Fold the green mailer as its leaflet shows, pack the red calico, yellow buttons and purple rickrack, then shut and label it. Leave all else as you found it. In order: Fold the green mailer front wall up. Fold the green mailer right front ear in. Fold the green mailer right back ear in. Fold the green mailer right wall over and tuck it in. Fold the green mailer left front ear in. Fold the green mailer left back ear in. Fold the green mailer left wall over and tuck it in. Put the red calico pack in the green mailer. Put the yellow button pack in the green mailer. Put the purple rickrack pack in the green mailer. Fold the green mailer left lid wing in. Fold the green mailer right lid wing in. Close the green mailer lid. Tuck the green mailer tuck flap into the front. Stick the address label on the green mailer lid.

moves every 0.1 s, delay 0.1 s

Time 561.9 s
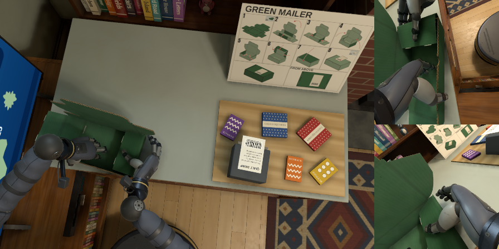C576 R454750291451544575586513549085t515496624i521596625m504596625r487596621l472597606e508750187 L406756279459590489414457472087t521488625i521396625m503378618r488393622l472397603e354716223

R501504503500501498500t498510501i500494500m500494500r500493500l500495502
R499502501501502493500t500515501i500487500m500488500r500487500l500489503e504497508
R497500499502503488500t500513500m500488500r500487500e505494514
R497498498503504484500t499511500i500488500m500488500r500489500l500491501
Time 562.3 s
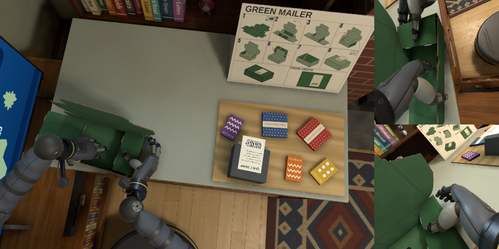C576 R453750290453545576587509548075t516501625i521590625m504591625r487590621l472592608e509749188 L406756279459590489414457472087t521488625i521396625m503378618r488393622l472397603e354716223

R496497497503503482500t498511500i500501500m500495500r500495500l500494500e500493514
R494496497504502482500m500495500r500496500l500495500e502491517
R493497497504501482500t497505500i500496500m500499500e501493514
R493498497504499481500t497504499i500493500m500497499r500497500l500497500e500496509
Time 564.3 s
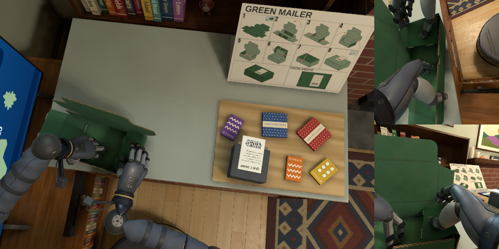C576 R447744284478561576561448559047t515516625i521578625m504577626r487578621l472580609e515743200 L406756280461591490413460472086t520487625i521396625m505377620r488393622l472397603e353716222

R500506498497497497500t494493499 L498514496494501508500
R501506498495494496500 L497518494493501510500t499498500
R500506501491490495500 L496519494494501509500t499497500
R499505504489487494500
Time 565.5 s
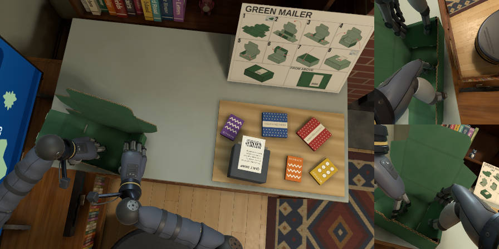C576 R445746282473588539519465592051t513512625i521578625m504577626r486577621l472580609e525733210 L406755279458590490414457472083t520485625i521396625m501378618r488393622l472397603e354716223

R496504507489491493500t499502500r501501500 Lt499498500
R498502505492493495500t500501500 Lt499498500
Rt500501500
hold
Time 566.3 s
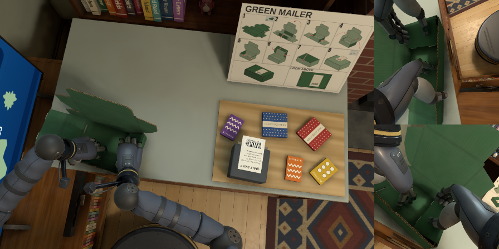C576 R443748283479596520503480598046t514516624i521578625m504577626r487578622l472580609e523727217 L406756279458590490414457472083t520484625i521396625m502378618r488393622l472397603e354716223

Rt499500500
hold
R500503503497499498500
R500503503492498496500t500499501
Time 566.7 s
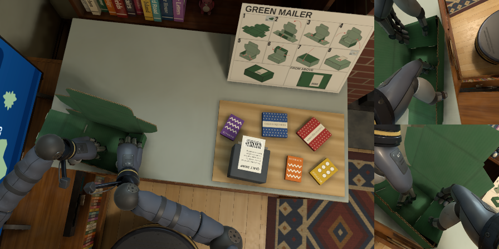C576 R443748283479596520503480598046t515517624i521578625m504577626r487578622l472580609e523727216 L406756279458590490414457472083t520484625i521396625m502378618r488393622l472397603e354716223

R500502504489497494500
R500502505486496493500
R500502504485495493500t498498500
R500502504486494493500t499499500
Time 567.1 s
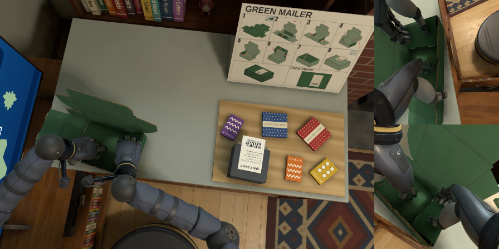C576 R443748283486599505498495600046t515516625i521578625m504577626r487578622l472580609e520723221 L406756279458590490414457472083t520484625i521396625m502378618r488393622l472397603e354716223

R500502503487492493500
R501502503488490494500t501500500
R501502503489489494500r500499500
R501501503490488494500e495485509
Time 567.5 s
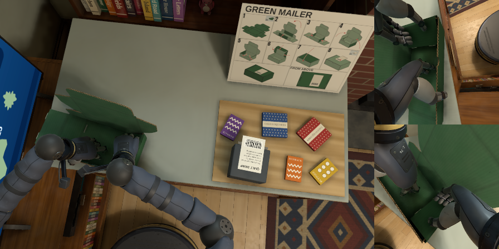C576 R444748283496599487489512599047t514515625i521578625m504577626r487579622l472580609e516717225 L406756279458590490414457472083t520484625i521396625m502378618r488393622l472397603e354716223

R501501502491486495500
R502501501492485497500
R502502500493485497500
R503502500494485497500
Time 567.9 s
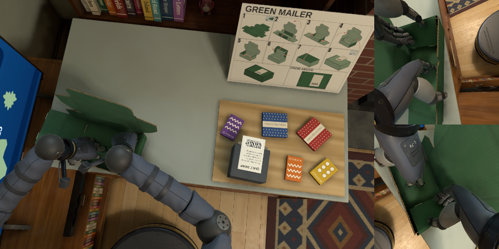C576 R445747282508596474469528591047t516516625i521578625m504577626r488579622l472580609e514711229 L406756279458590490414457472083t520484625i521396625m502378618r488393622l472397603e354716223

R503502499496485498500
R503502499498484500500
R503502498500484500500
R503503498500484500500r500498500
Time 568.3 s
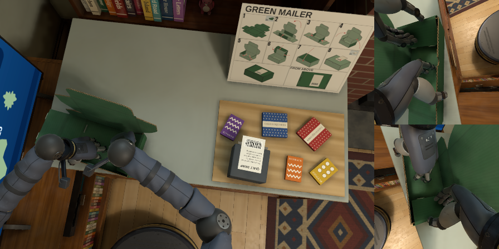C576 R447747281518594472450533580047t516516625i521578625m504577626r488579622l472580609e514709230 L406756279458590490414457472083t520484625i521396625m502378618r488393622l472397603e354716223

R503503497500483501500
R503503498501484502500
R503503498502485504500
R503504498504487507500
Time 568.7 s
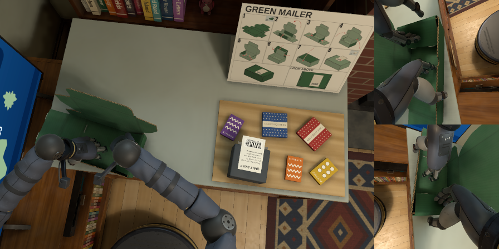C576 R448747279523595477433532568047t516516625i521578625m504577626r487578622l472580609e517710229 L406756279458590490414457472083t520484625i521396625m502378618r488393622l472397603e354716223

R503505498505488509500
R503506498505488510500r500501500
R503506498505487510500
R504505498505487510500m501500499
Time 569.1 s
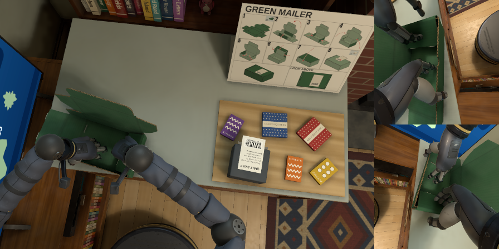C576 R449748278514598490417518553047t515516625i521578625m504578626r488577622l472580609e525715226 L406756279458590490414457472083t520484625i521396625m502378618r488393622l472397603e354716223

R503505499505489509500
R503506499504491508500
R501504500503493505500
Rm500499500
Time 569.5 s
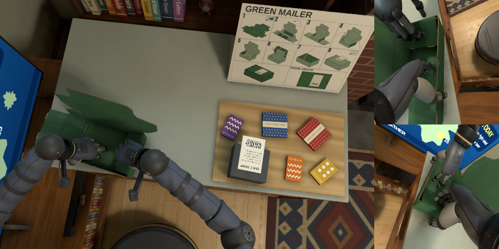C576 R450749276502600499408502539047t515516625i521578625m504579625r488578622l472580609e531719221 L406756279458590490414457472083t520484625i521396625m502378618r488393622l472397603e354716223

Rm500498500
R500503503499500500500
Rm500498501
hold
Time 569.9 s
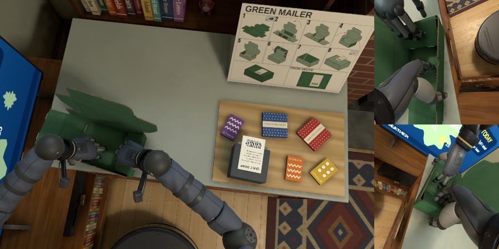C576 R450749276500600501407500536047t515516625i521578625m504579625r488578622l472580609e532720220 L406756279458590490414457472083t520484625i521396625m502378618r488393622l472397603e354716223

hold
hold
hold
R498505503501500504500m499498500
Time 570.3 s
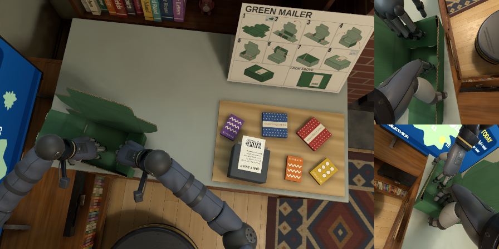C576 R450749276500600501407499536047t515516625i521578625m504578626r488578622l472580609e532720220 L406756279458590490414457472083t520484625i521396625m502378618r488393622l472397603e354716223

R496508504502499508500
R496510505503499510500e506510489
R496511505504499511500
R496511504504499511500
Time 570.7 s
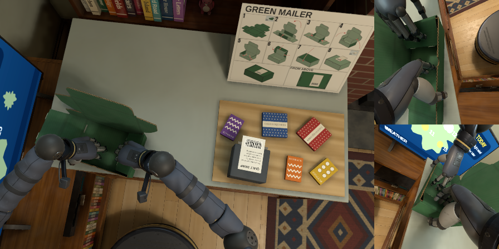C576 R449751277490599504407489535046t515516625i521578625m504577626r488578622l472580609e534723217 L406756279458590490414457472083t520484625i521396625m502378618r488393622l472397603e354716223

R496510504503499509500
R497507504501500505500m501500500
R498504503500500502500
Rm501501499
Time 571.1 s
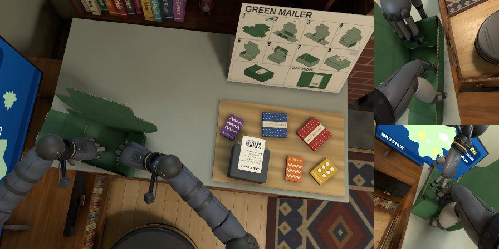C576 R447754278478597509409476533046t515516625i521578625m504577626r488578622l472580609e535727213 L406756279458590490414457472083t520484625i521396625m502378618r488393622l472397603e354716223

hold
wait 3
R499503502
Rm499500501
hold
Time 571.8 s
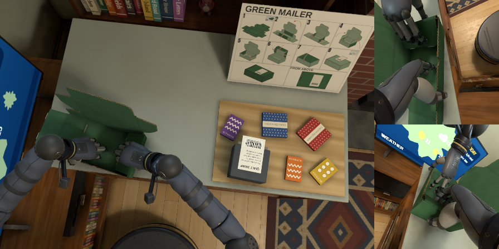C576 R447754278477597509409476533047t515516625i521578625m504578625r488578622l472580609e535728213 L406756279458590490414457472083t520484625i521396625m502378618r488393622l472397603e354716223

R499502502
hold
R499504502499500498500t500505500r500495500l500494500
R500506503498500495500
R500507503497500493500t500505500r500495500
R501508502497500493500t500505499i500496500m501497499r500499500
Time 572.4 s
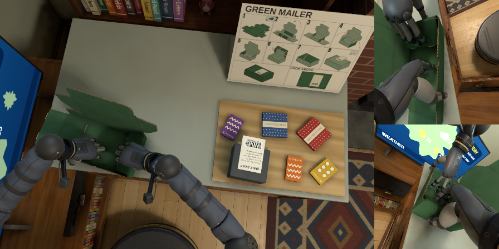C576 R447755277480598508408479533045t515518625i521578625m503578626r488575622l472576609e534727213 L406756279458590490414457472083t520484625i521396625m502378618r488393622l472397603e354716223

R502509502497500494500t500506499r500499500
R502509502497500494500t500506499i500495500m500496500r500499500l500498500
R502507502498500494500t500505499i500496499m500497500
R503506502498500494500t500504499i500496499m500497500l500497500
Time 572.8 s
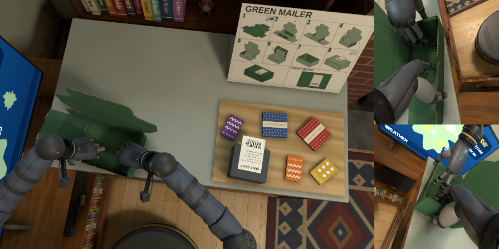C576 R448758277489599504407489534036t516524624i521575625m504576625r488574622l472574609e533725216 L406756279458590490414457472083t520484625i521396625m502378618r488393622l472397603e354716223

R503506501497500494500t500503500i500496500m500497500r500499500l500497500
R502505501497500494500t500502500i500497500
R502503501498500495500t500503500i500497500m500498500r500499500
R502502502t500505499i500495499m500497499r500499500l500498500
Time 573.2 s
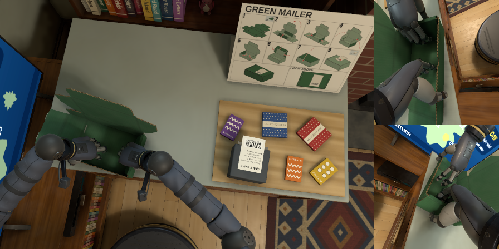C576 R450759276498600501406498534029t516528623i521572625m504573625r488573622l473571609e531723218 L406756279458590490414457472083t520484625i521396625m502378618r488393622l472397603e354716223

R503502501t500505499m500496499r500499500l500498500
Rt500506499i500494499r500498500l500498500
Rt500505499i500493499m500495499
R500502502t500505499i500492499l500499500 L500502502500500500500
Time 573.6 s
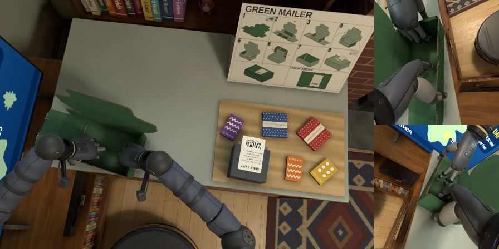C576 R450759276500600501406500534025t516532623i521572625m504573625r488573622l473569609e532723218 L406756279458590490414457472083t520484625i521396625m502378618r488393622l472397603e354716223

Rt500505498i500491498m500494499r500497499l500498500
Rt500508497i500491498m500494499l500498500 Lt499497500
Rt501511497r500498500l500498500 Lt500493499
Rt501512497r500499500
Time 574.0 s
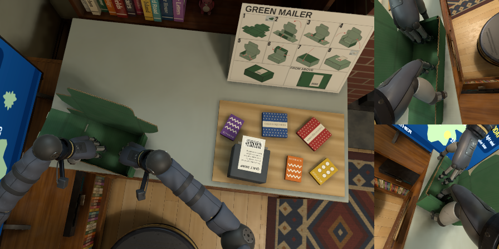C576 R450759277500600500406500534021t516533622i521569625m504570625r488570621l473567609e532723218 L406756280460591491413460472082t520483625i521396625m505378620r488393622l472397603e353716222

Rt501513496i499491498 Lt499496499
R500501501t501514495i499490498m500494499r500498500l500499500 L498507498496501504500t498499500
R501500502t501515495 L495515496493501508500t498501500m501500500
R502500502t501516494i500489497 L494519495493501509500t498502501m502500501
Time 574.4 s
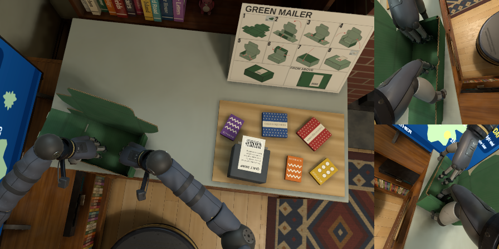C576 R450759277500600500406500534021t516534623i521569625m504570625r488570621l473566609e532723218 L406755280459591490414458472078t521479624i521396625m504377619r488393622l472397603e354716223

R504500502t501517494i500487497m501492498r500497499l500499500 Lt499497500m502501503
R504500502t502518493i500486496m501491497r500496499
R504499502 Lt500496499m502502503
R504498501t502519493i499484496m500490497l500498500
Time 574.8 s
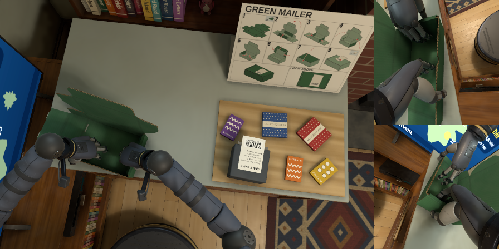C576 R451759276500600501406500534020t516535622i521570625m504570626r487570622l473566609e532723218 L406755279458590489414457473079t520480625i521396625m503376617r488393622l472397603e354716223

R503497501t502519492i499484496m500490497r501495499
R503496502t501519492i499483496m500489497l500497500
Rt502520491i499483495m500489497r501495499
Rt502520491i500483495l500497499
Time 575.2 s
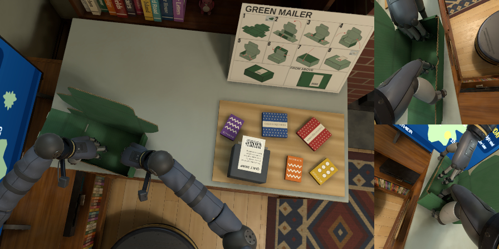C576 R452759276500600500406500534012t516539622i521566625m504567625r488568621l473565609e533723218 L406756279459590489414457473079t521479624i521396625m503376617r488393622l472397603e354716223

Rt502520491i500484495m501491497r500496499l500496499
R499496503t502520490i500486495m501492497l500498500
Rt502522489i499485495l500499500
Rt502524488i499484494m500491497r500498500
R499498502499500499500l500498500
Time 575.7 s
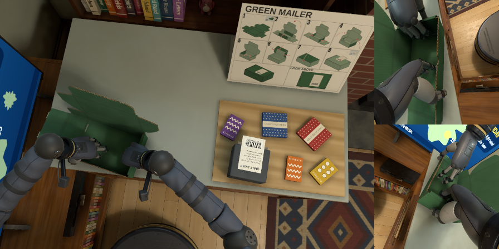C576 R452759276500600500406500534004t516542621i521561624m504562624r488563621l473563609e533722218 L406756279459590489414457473078t521479624i521396625m503376617r488393622l472397603e354716223

R499500502498500495500t502525487i499483494m500490497
R499502502498500492500m500490496r500497499
R499503501497500492500
R500505501497500492500
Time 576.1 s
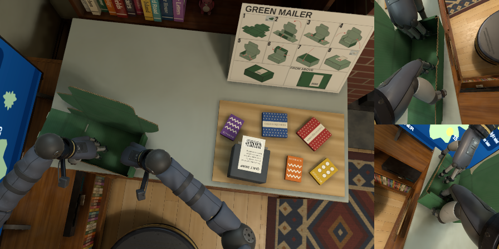C576 R452758276506600499406506533004t516542622i521561625m504562625r488563621l473562609e531721220 L406756279459590489414457473079t521479624i521396625m503376617r488393622l472397603e354716223

R501507501497500491500t503526486i499482493m501489496r500498500l501498500
R501508501497501491500
R501508501496501491500
R501508501496500490500
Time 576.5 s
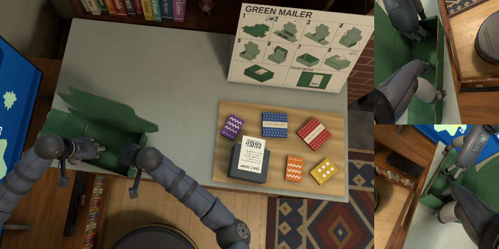C576 R452759276517598496407517533004t516542622i520561625m504561625r488562621l473560609e527718223 L406756279458590490414457473078t521479624i521396625m503376616r488393622l472397603e354716223

R501508501496500490500t503527486m500490496l500498499
R501508501496501492500
hold
hold
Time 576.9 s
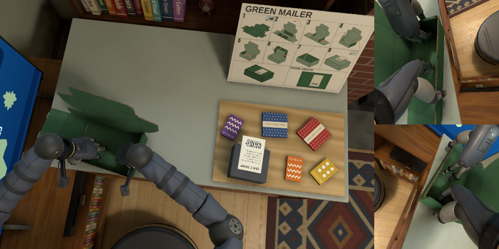C576 R452758276527596492410529532005t516541623i520560625m504561625r488561621l473558609e522714226 L406756279459590490414457473078t521479624i521396625m503376616r488393622l472397603e354716223

Rt503529484i500484494
Le510507503
Le515514500
Le520519499
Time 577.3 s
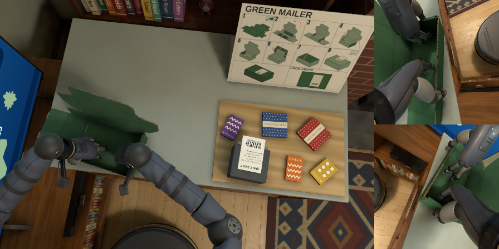C576 R452758276528596492410529533005t515540623i521560625m504561625r488561621l473558608e522714226 L406756279459590490414457473078t521479624i521396625m503376616r488393622l472397603e354717223

Le522521498
Le521519499
hold
hold
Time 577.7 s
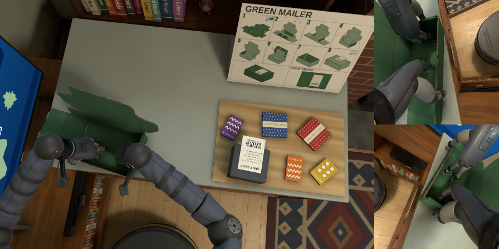C576 R452758276528596492410529533005t515540623i521560625m504561625r488561621l473558608e522714226 L406756279459590490414457473078t521479624i521396625m503375616r488393622l472397603e360724221

hold
L495503495
L495486495e496483513
L496467496495500507500t500497500e488468519
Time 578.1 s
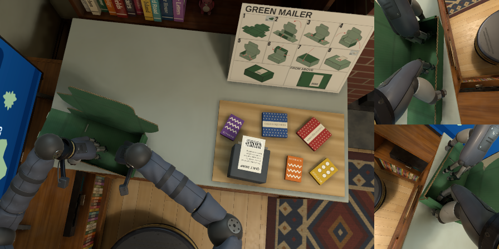C576 R451758276528596492410529533005t516540623i521560625m504561624r488561621l473558608e522714226 L405755278458590488414456473079t521478624i521396625m501373616r488393622l472397603e361725221

L497452497498498503500e483460518
L496459494501494498500e478467506
L493473493504489494500e474479493
L491487492505486492500e474492483
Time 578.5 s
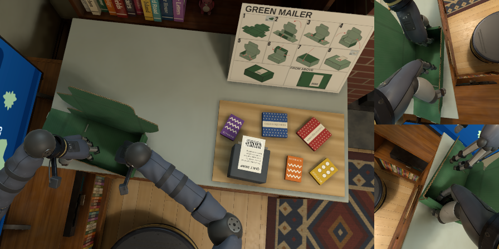C576 R452759276528596491410529533005t516540623i521559625m504561624r488561621l473558608e522714226 L404739276455588485417453471074t521475624i521396625m505378620r488393622l472397603e353711226

R504507499 L490495492505485491500
R508507496499497498500 L491499493505485491500
R512507492499495498500 L491499493506485491500
R513506490499493499500t503530484i499485495r500497499 L491499492506485491500
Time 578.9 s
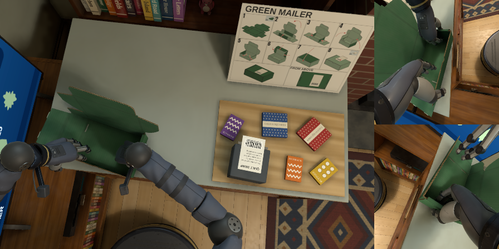C576 R452759276528596492410530531005t516540623i521559625m504560624r488561621l473558608e522714226 L400736273470594484420466450073t521475624i521396625m505378620r488393622l472397603e343709217

R514506489499493499500 L491499491506485491500e481502470
R512506488499493498500 L488499491506485491500e482502469
R509505487499493498500 L485500491506485491500
R508505488499493498500 L485500491506485491500
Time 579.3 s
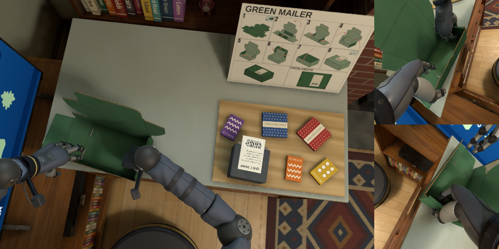C576 R458758273529596495407529522004t516540623i520560625m503560624r488559620l473558608e528715224 L398735270486598488429482432073t521475624i521396625m505378620r488393622l472397603e335710205

R509505489499493498500 L487499490506485491500
R507505492 L489499490507485491500
L490499491507485491500
R502505498 L490499491506486491500
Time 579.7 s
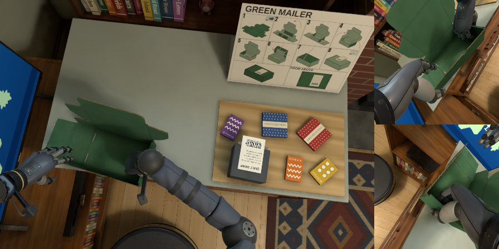C576 R461758269530595497406530514004t517540623i520561625m504559624r488558620l473558608e531716223 L393735266501600496445498416073t521475624i521396625m505378620r488393622l472397603e326705191

Rt501530484i500483494m501493498r500499500 L491499493506486491500
R501502504499500500500 L501502505500500500500 B500500500
hold
R499502499 L499500498
